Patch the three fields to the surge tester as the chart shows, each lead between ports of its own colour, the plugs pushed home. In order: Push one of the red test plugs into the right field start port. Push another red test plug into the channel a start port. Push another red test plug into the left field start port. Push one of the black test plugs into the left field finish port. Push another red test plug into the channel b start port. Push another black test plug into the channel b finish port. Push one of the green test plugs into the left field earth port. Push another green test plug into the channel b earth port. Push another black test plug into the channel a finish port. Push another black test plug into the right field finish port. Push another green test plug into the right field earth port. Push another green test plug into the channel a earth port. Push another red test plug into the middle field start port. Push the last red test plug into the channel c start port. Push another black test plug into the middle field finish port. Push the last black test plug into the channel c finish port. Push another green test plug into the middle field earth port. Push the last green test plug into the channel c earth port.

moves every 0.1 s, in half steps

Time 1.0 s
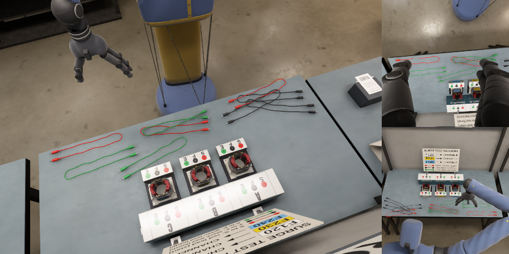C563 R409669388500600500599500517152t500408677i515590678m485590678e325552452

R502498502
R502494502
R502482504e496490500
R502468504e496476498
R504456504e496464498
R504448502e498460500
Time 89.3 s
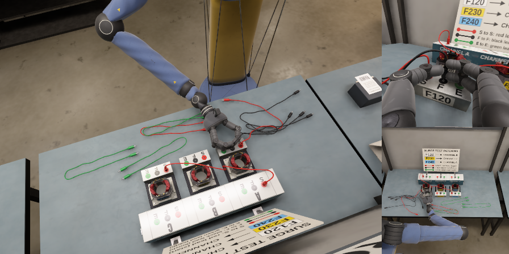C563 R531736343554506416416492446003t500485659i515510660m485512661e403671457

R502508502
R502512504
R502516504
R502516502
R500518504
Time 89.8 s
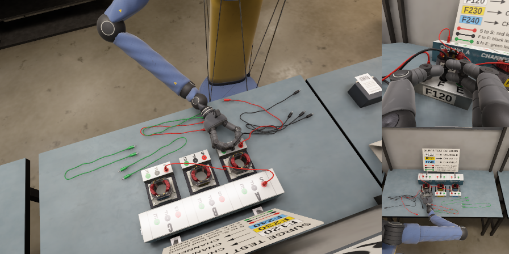C563 R532738343554506416416492446003t500486659i515510660m485512661e404673457

R500520504
R500520502
R500514504
hold
R500508504e500496496
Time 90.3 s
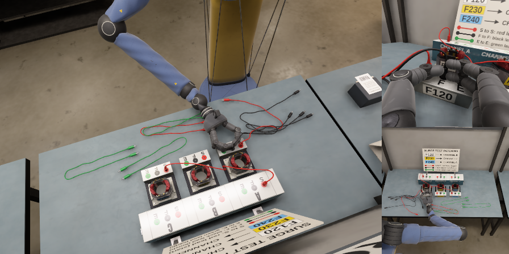C563 R531739343554506416416493446003t500485659i515510660m485512661e404674458

R500502504
hold
hold
Rt500512492i500491494m500488493
Rt500505496i500499497m500496496
Rt500496499i500507499m500505498
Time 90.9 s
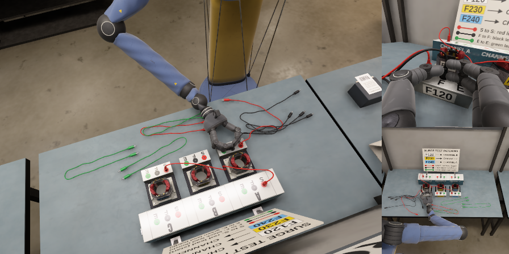C563 R532739343554506416416492446004t500485659i515511659m485512661e404673457

Rt500492501i500510500m500509499
Rt500491501i500511501m500509499
Rt500495500i500506501m500509501
Rm500507501
hold
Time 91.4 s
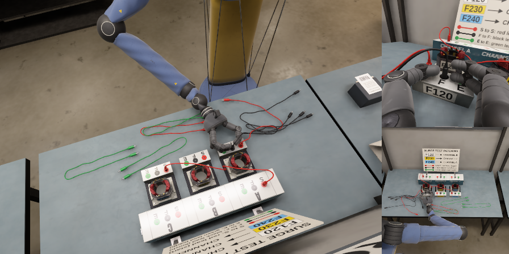C563 R532739344554506416416492446021t500477658i515521660m485521659e404673457

R498498506m500504501
R493492511
R488486521m500501501
R483482533m500499500
R481472539502496504500m500497500
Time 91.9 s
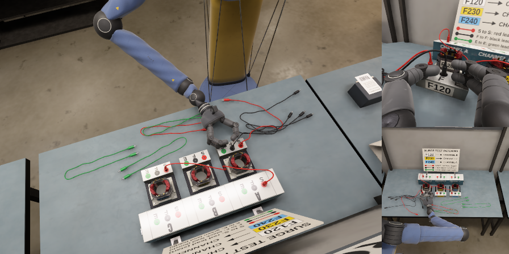C563 R528736349554507416416492446023t500477658i515521660m485524660e401671460

R483452539507486511500m500497500
R484444545512478519500
R477450558520472528500
R472456570523468534500m500499500e427360528
R467458580525466540500
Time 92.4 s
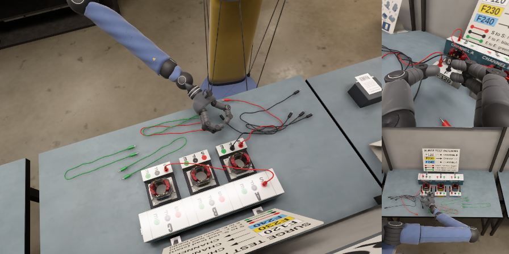C563 R522725364566532432433484428021t500478658i515521660m485521660e384644466

R465462585526466544500
R462470591528466548500
R462480589526468550500
R463488587524468552500
R465500577524466554500
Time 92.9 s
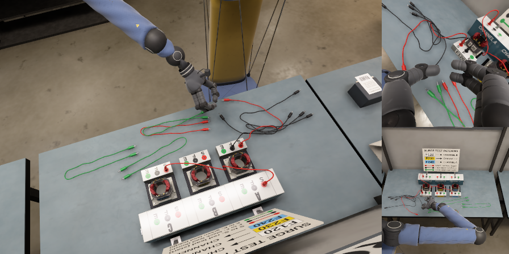C563 R513720386559568458461478411021t500478658i515521660m485521660e374620475

R472510568523464556500
R477516554521464560500e538504411
R484522543519464560500e558514382
R489526531517462560500e578522364
R494528520513464557500e594526357
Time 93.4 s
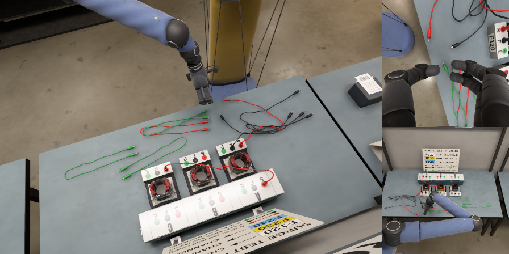C563 R505727401523597487506485401021t500478658i515521660m485521660e385622453

R499530512512466555500e604520356
R503530508510472547500e605504368
R504524504509480537500e593484391
R504516502506488527500e568484423
R502506500e539492461
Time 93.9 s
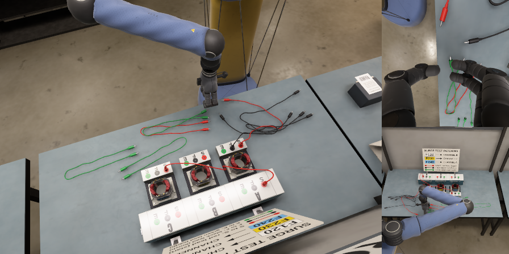C563 R505735402493600495528497404021t500478658i515521660m485521660e408622424

R502498502500498506500
hold
hold
B499504500
B497516500
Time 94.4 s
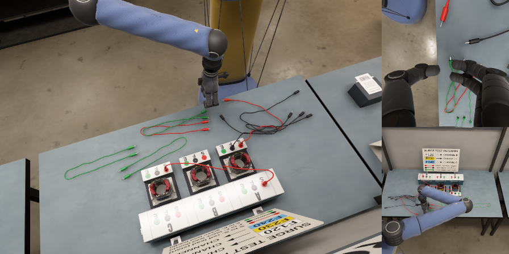C563 R506735402492600495529498404021t500478658i515521660m485521660e411621422

B495531500
R510494505 B493543499
B492550499
B492549500
B492542500
